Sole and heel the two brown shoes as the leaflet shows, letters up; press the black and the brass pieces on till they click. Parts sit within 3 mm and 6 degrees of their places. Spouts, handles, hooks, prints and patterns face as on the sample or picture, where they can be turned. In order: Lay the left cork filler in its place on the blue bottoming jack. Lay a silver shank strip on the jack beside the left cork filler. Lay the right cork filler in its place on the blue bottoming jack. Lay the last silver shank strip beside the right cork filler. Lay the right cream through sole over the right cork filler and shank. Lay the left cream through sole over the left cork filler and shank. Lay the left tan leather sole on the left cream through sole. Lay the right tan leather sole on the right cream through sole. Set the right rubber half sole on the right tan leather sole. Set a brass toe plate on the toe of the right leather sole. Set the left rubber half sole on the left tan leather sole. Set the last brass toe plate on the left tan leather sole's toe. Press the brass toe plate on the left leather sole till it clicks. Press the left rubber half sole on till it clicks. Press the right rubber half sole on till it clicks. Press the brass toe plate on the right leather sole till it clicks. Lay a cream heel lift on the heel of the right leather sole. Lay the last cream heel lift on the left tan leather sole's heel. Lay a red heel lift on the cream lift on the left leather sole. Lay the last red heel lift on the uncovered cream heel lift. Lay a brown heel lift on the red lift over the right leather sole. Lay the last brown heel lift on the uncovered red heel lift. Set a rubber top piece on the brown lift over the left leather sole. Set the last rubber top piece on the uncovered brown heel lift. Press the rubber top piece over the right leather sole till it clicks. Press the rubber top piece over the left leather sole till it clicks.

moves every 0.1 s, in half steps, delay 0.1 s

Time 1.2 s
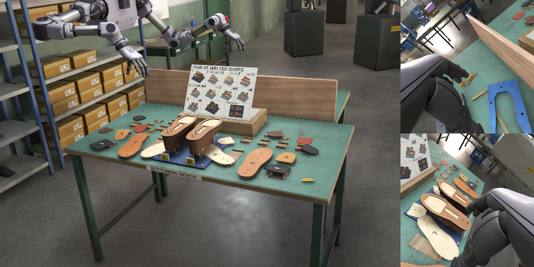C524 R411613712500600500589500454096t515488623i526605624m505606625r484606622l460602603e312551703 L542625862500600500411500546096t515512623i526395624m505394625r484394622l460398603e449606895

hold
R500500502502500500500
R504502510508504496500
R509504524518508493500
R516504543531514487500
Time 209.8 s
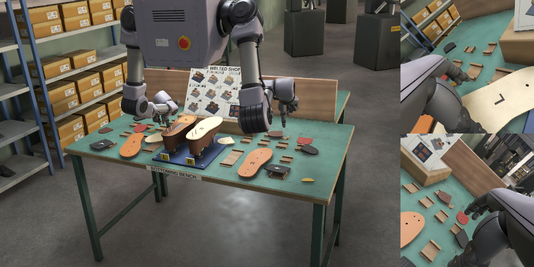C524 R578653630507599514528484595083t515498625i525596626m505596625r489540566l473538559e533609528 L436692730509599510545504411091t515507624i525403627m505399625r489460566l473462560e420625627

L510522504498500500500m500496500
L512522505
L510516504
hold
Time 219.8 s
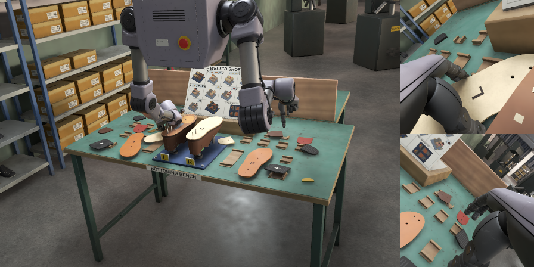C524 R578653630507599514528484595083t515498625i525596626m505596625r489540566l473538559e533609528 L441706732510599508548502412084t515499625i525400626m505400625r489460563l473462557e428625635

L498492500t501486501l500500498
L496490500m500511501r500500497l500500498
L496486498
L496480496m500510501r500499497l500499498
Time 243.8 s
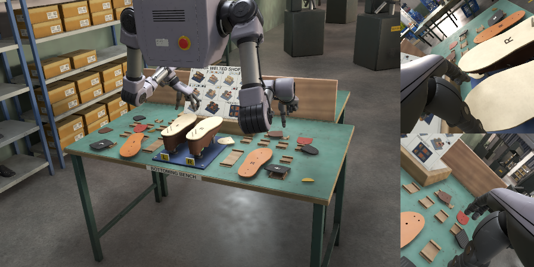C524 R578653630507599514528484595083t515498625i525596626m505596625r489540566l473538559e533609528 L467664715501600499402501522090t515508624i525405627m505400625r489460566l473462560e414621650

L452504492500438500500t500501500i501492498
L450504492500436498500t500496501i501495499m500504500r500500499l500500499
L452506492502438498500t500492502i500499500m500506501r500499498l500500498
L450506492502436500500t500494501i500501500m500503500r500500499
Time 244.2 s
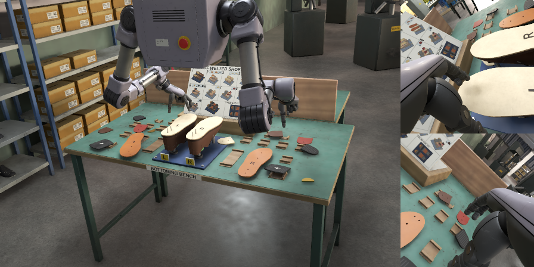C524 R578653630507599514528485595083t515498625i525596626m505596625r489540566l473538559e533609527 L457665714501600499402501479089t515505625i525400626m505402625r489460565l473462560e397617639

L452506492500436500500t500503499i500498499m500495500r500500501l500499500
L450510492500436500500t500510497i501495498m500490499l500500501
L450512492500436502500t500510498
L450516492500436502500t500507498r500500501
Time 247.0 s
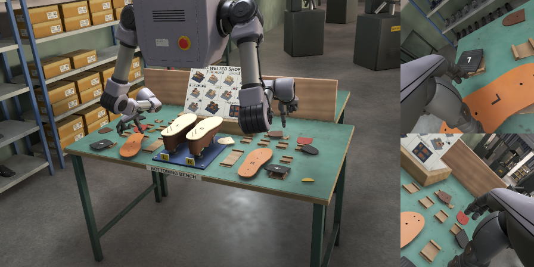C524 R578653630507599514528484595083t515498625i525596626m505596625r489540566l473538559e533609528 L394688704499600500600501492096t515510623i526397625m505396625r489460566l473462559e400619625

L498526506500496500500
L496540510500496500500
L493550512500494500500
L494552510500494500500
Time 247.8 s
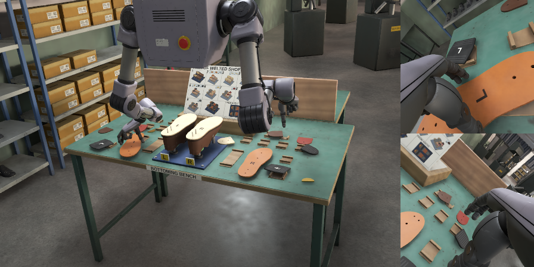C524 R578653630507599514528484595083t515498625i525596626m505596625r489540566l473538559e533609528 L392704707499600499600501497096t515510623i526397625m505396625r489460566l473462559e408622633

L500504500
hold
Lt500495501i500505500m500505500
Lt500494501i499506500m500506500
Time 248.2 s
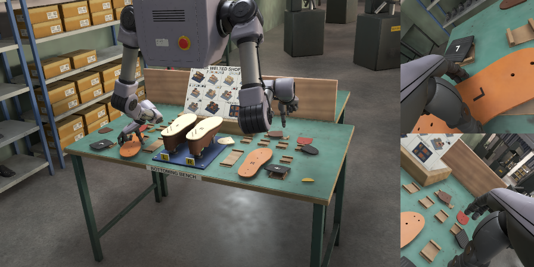C524 R578653630507599514528484595083t515498625i525596626m505596625r489540566l473538559e533609528 L392705707499600500600501497096t515509624i526398625m505397625r489460566l473462559e408622633

Li499506500m500506500
Lt500498500i499506500m500501500
Lt500502500i499506500
Lt500498502i500502501m500504501
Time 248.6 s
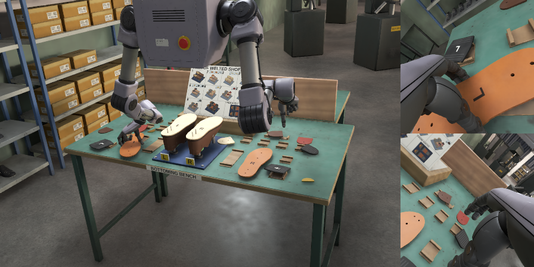C524 R578653630507599514528484595083t515498625i525596626m505596625r489540566l473538559e533609528 L392705707499600500600501497090t515507624i525404625m505400625r489460566l473462559e408622633

Lt500490503i500503501m500507501r500500497l500500498
Lt500483503i500505501m500510500
L502498500i500508501m500510500r500500497l500500497
L502496500i499509501r500500497
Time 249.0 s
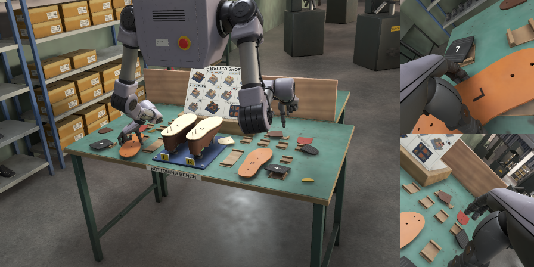C524 R578653630507599514528484595083t515498625i525596626m505596625r489540566l473538559e533609528 L392705707499600500600501497086t515504625i525404625m505401625r489460564l473462557e408622633

L500492500t501487502r500500497l500500498
L500488500r500500497l500500498
L500482500r500500497l500500498
L500474500
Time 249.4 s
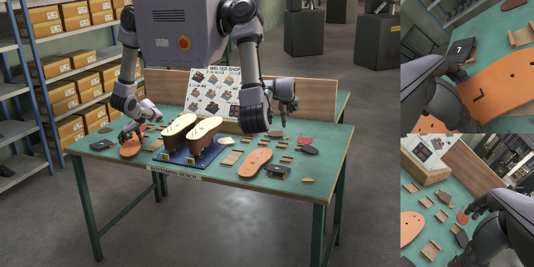C524 R578653630507599514528484595083t515498625i525596626m505596625r489540566l473538559e533609528 L393703707499600500600501497086t515505625i525406626m505402625r489460560l473462554e407621632

L500470500r500499497l500499498
L500472500
L500474502
L500478502r500499499l500499499
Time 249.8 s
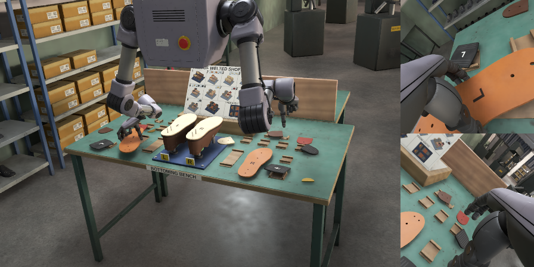C524 R578653630507599514528484595083t515498625i525596626m505596625r489540566l473538559e533609528 L392697707499600500600501497086t515505625i525406626m505402625r488459557l473462553e404621631

L500484500
hold
Lr500499499l500499499
hold
hold
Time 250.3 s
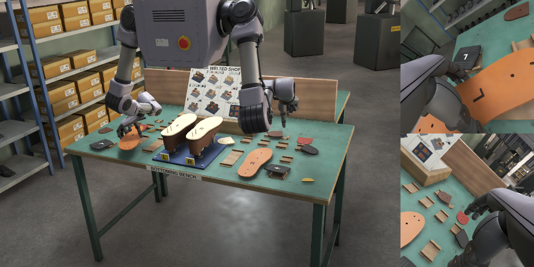C524 R578653630507599514528484595083t515498625i525596626m505596625r489540566l473538559e533609528 L393695707499600500600501497086t515505625i525406626m505402625r488458556l472460551e403620630

L504492500500508500500
L510486498500516500500
L516478495500526500500
L522472495500532500500
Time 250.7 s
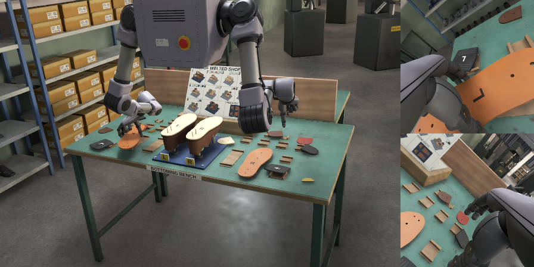C524 R578653630507599514528484595083t515498625i525596626m505596625r489540566l473538559e533609528 L394693707499600500599501489086t515505625i525406626m505402625r488457555l472460551e402620628

L526466493498540500500
L530462493498546500500
L532458491500550500500
L534458491500550500500
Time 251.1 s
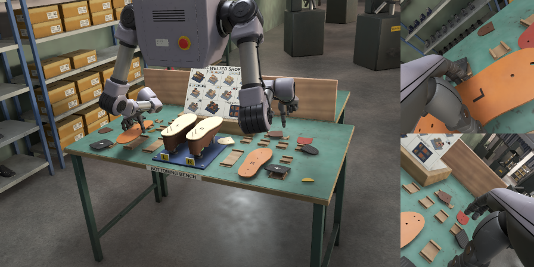C524 R578653630507599514528484595083t515498625i525596626m505596625r489540566l473538559e533609528 L401684705499600499589501455086t515505625i525406626m505402625r488457555l472460551e398618618

L534456491500550500500
L532458493500548500500
L532458493500550500500
L532460491500550500500
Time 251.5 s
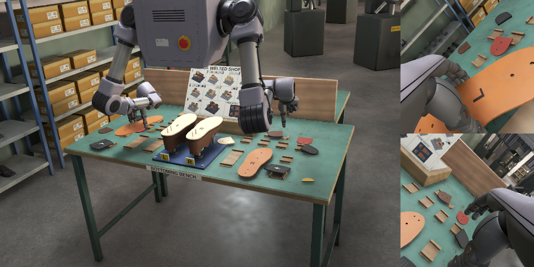C524 R578653630507599514528484595083t515498625i525596626m505596625r489540566l473538559e533609528 L407676704498600500569501428086t515505625i525406626m505402625r488457555l472460551e395615612

L532464491498550500500
L534466491498550500500
L532470493500550500500
L532476491500550498500
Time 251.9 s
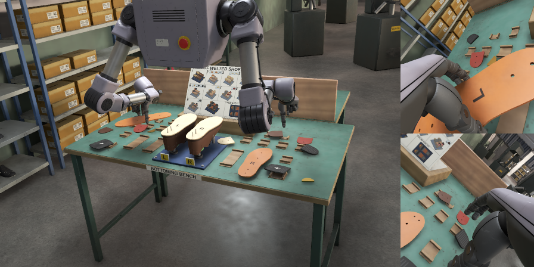C524 R578653630507599514528484595083t515498625i525596626m505596625r489540566l473538559e533609528 L415668702497600500538501408086t515505625i525406626m505402625r488457555l472460551e390610606

L532480491500550500500
L532482493500550500500
L534484493500550500500
L534484491500550500500
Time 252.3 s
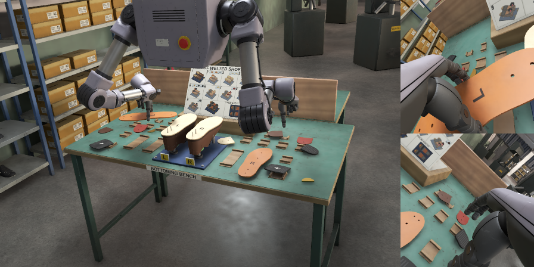C524 R578653630507599514528484595083t515498625i525596626m505596625r489540566l473538559e533609528 L422664700497600501501501400086t515505625i525406626m505402625r488457555l472460551e384606604

L534486491500550500500
L532486493500550500500
L532488493498550500500
L532490491498552500500
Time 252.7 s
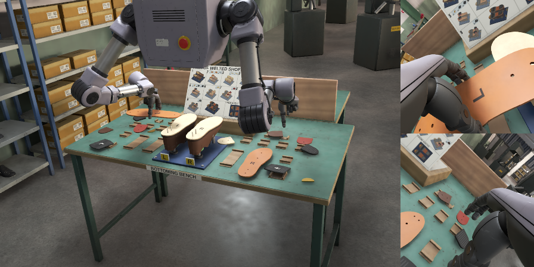C524 R578653630507599514528484595083t515498625i525596626m505596625r489540566l473538559e533609528 L429661698497600502464501407086t515505625i525406626m505402625r488457555l472460551e378602606

L532490491500550498500
L532492491500548500500
L532496491500550500500
L534498493500550500500
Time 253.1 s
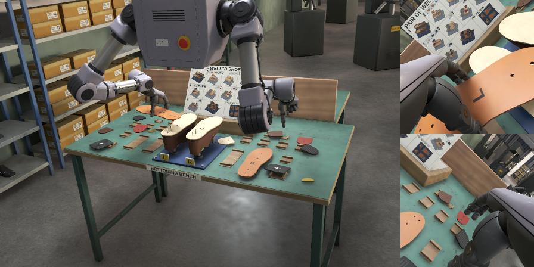C524 R578653630507599514528484595083t515498625i525596626m505596625r489540566l473538559e533609528 L436659697497600503432501427086t515505625i525406626m505402625r488457555l472460551e373599612

L532498493500552500500
L534498493500552500500
L532498493500550500500
L532500491498550500500
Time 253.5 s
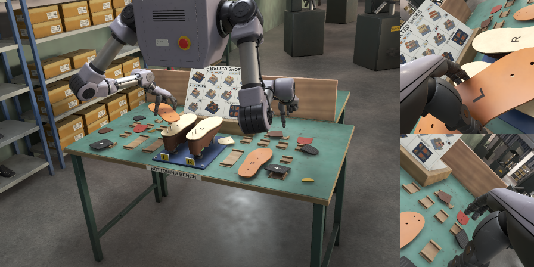C524 R578653630507599514528484595083t515498625i525596626m505596625r489540566l473538559e533609528 L444659695498600505409501458086t515505625i525406626m505402625r488457555l472460551e372600620

L532500491498550500500
L532500493500550500500
L532498493500550500500
L532498493500548500500
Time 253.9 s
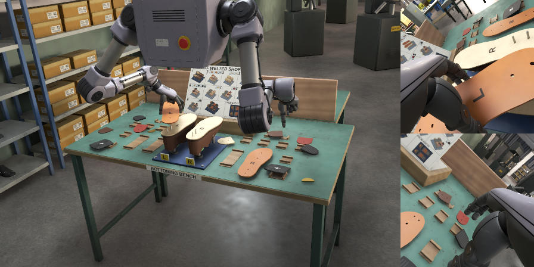C524 R578653630507599514528484595083t515498625i525596626m505596625r489540566l473538559e532609528 L452659693500600505400501499086t515505625i525406626m505402625r488457555l472460551e380607628

L532500493500550500500
L530502493500548500500
L526508495500540500500
L522516495500534500500
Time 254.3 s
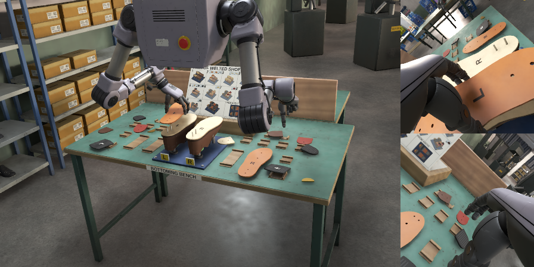C524 R578653630507599514528484595083t515498625i525596626m505596625r489540566l473538559e532609528 L457659692502600505405501530086t515505625i525406626m505402625r488457555l472460551e390614631

L514526497500520500500
L506530498
L500520498
L498508500500500500500
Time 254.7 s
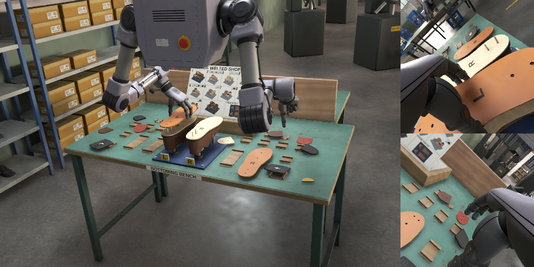C524 R578653630507599514528484595083t515498625i525596626m505596625r489540566l473538559e533609528 L460664691503600505409501541086t515505625i525406626m505402625r488457555l472460551e400619631

hold
hold
L500504502
L500510504
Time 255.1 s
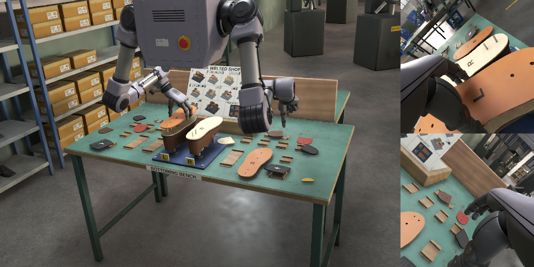C524 R578653630507599514528484595083t515498625i525596626m505596625r489540566l473538559e533609528 L460665691503600505409501542086t515505625i525406626m505402625r488457555l472460551e400619631

L500512504
L500512502
L500512500t500487502i500507501m499508501
L500510500
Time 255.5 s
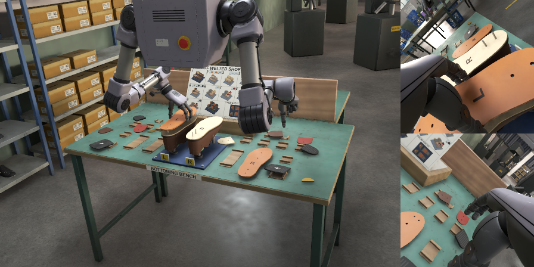C524 R578653630507599514528484595083t515498625i525596626m505596625r489540566l473538559e533609528 L460668692503600505409501542086t515505625i525406626m505402625r488457555l472460551e401619631

hold
hold
hold
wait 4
L500500502
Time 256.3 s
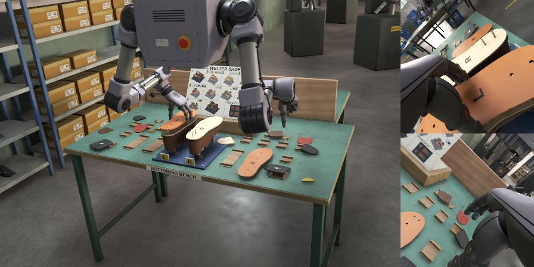C524 R578653630507599514528484595083t515498625i525596626m505596625r489540566l473538559e533609528 L460669692503600505409501542086t515505625i525406626m505402626r488457555l472460551e402620631

hold
L498498502
hold
L498500498
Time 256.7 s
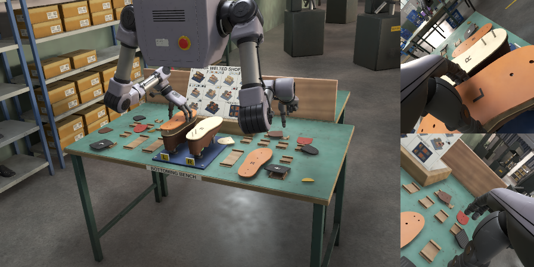C524 R578653630507599514528484595083t515498625i525596626m505596625r489540566l473538559e533609528 L460669692503600505409501542086t515505625i525406626m505402626r488457555l472460551e402620631

hold
L500500498
L502498498
hold
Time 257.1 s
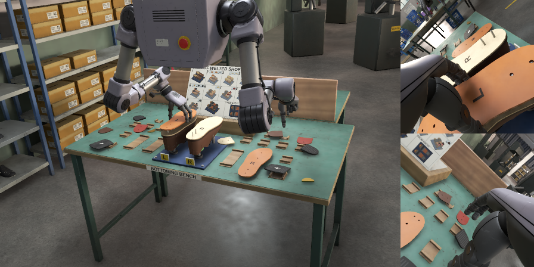C524 R578653630507599514528484595083t515498625i525596626m505596625r489540566l473538559e533609528 L460669692503600505409501542086t515505625i525406626m505402626r488457555l472460551e401620631

L502500500
L500500502t501487502i500507500m499508499
Li500507500m499508499
Li500507501m499508500
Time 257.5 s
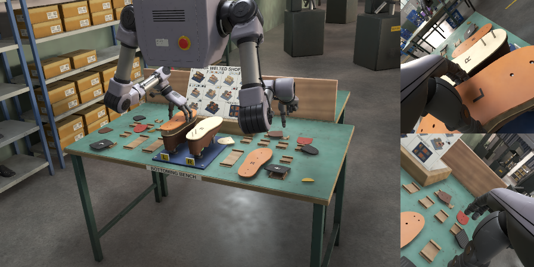C524 R578653630507599514528484595083t515498625i525596626m505596625r489540566l473538559e533609528 L460669692503600505409501542086t515505625i525406626m505403626r488457555l472460551e402620631

hold
hold
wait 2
L502500500
hold
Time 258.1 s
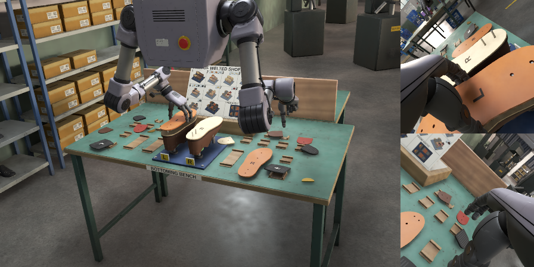C524 R578653630507599514528484595083t515498625i525596626m505596625r489540566l473538559e533609528 L460669692503600505409501542086t515505625i525406626m505402626r488457555l472460551e402620631

L502500502i501507500m499508500
L498498504i501507500m499508500
Li501507501m499508500
L496500500i501507501m499508500
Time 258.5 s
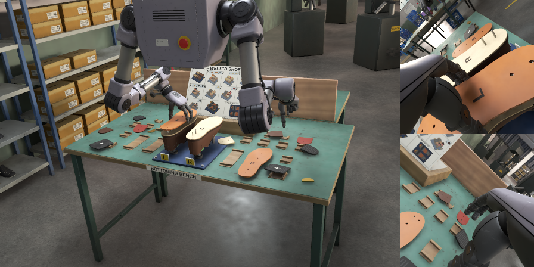C524 R578653630507599514528484595083t515498625i525596626m505596625r489540566l473538559e533609528 L460669692503600505409501542086t515505625i525406625m505403626r488457555l472460551e402620631

Li501507501m499508500
L498500498i501507501m499508500
L498498496i501507501m499508500
L500498496i501507501m499508500
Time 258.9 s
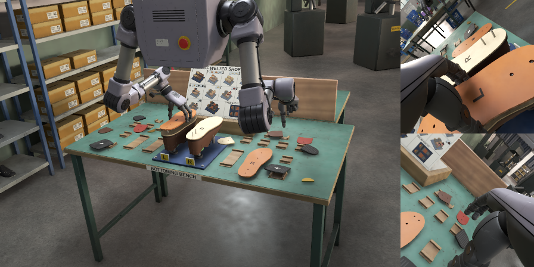C524 R578653630507599514528484595083t515498625i525596626m505596625r489540566l473538559e533609528 L459669692503600505409501542086t515505625i525406626m505403626r488457555l472460551e401619631

L504500498i501507501m499508500
Li501507501m499508500
L504500502i501507501m499508500
L500498502i501507500m499508500
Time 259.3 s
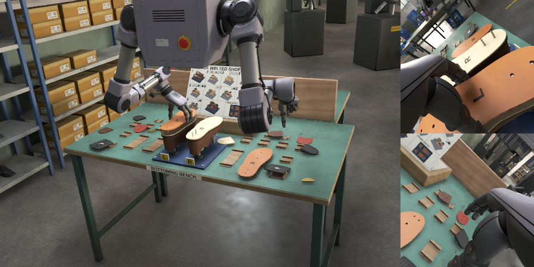C524 R578653630507599514528484595083t515498625i525596626m505596625r489540566l473538559e533609528 L460669691503600505409501542086t515505625i525406626m505403626r488457555l472460551e402620630

L498498502t500487502i501507500m499508500
Li501507500m499508500
Li501507501m499508500
Li501507501m499508500
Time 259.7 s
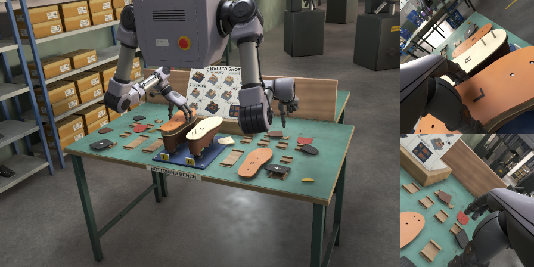C524 R578653630507599514528484595083t515498625i525596626m505596625r489540566l473538559e533609528 L460669692503600505409501542086t515505625i525406625m505403626r488457555l472460551e402620631

Li501507501m499508500
L500500502i501507501m499508500
L500506502498500502500t499487502i501507501m499508500
L502512500i501507501m499508500
L502514500496500502500i501508501m499508500
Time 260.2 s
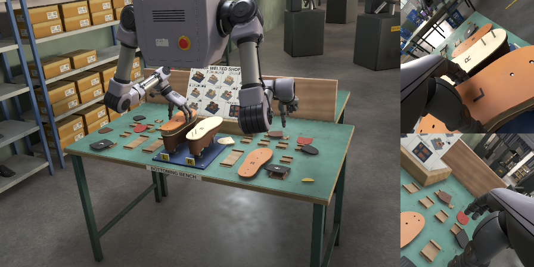C524 R578653630507599514528484595083t515498625i525596626m505596625r489540566l473538559e533609528 L460669692503600504409501541086t515505625i525406626m505403626r488457555l472460551e402620631

L500516500496500502500i501507501m499508500
L500514502496502502500i501507501m499508500
L502512500498502502500i501507501m499508500
L502504500500500502500i501507501m499508500
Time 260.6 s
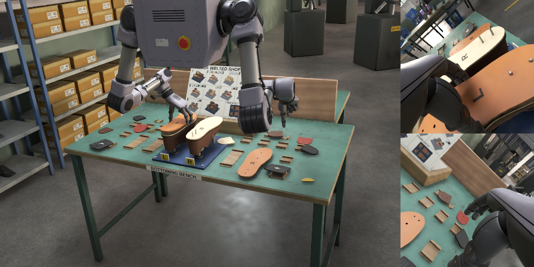C524 R578653630507599514528484595083t515498625i525596626m505596625r489540566l473538559e533609528 L460673691502600501409501542086t515505625i525406626m505402626r488457555l472460551e405621631

L500502500i501507501m499508500
Li501507501m499508500
Li501507501m499508500
Lt500490502i501506501m499506500
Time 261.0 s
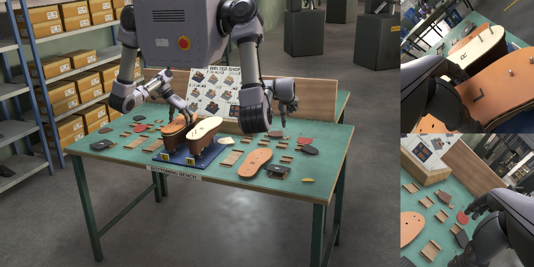C524 R578653630507599514528484595083t515498625i525596626m505596625r489540566l473538559e533609528 L460673691501600501409500542086t515505625i525406626m505403626r488457555l472460551e406621631

Lt500497501i500502500m500502500
Lt500501500i500499500m500499500
hold
Li500499500m500499500
Lt500501500i500499500m500499500
Lt500503499i500497500m500497500
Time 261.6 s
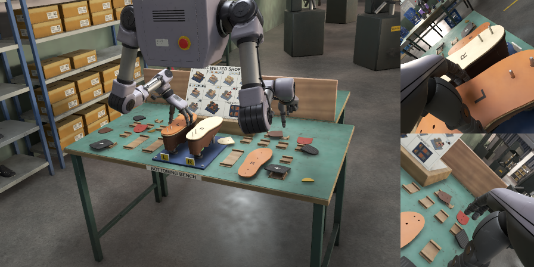C524 R578653630507599514528484595083t515498625i525596626m505596625r489540566l473538559e533609528 L460673691501600501409500542089t515507625i525404626m505401626r488457555l472460551e406621631

Li500497500m500497500
Li501495500m500496500r500501503l500501503
Li500496500r500502506l500501504
Li500496499r500502508l500501504
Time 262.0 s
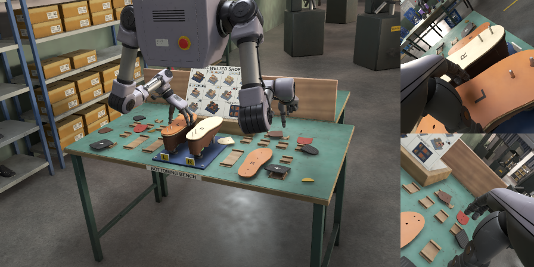C524 R578653630507599514528484595083t515498625i525596626m505596625r489540566l473538559e533609528 L460673691501600501409500542096t515510624i526398626m505397626r488459558l473461553e406621631

Ll500501505
L500498500r500501504
L500488500r500500503l500501503
L500476502l500501502
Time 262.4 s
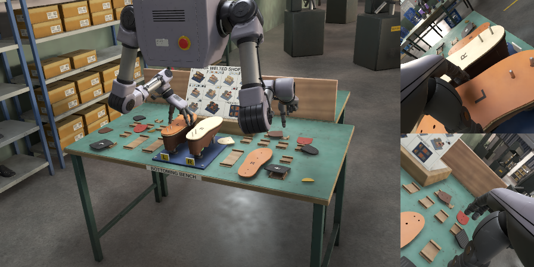C524 R578653630507599514528484595083t515498625i525596626m505596625r489540566l473538559e533609528 L460673691501600501409500542096t515510624i525400626m505396626r489460564l473462558e406621631

L504464508
L507454512
L507454514
L505462512
